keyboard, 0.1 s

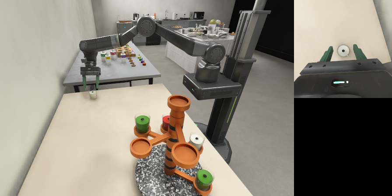R -345 415 826, 2 87 -50, -100 0 -5, 66. Camera 502, 0 51 86, 100 0 0

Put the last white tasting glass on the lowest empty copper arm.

> f7
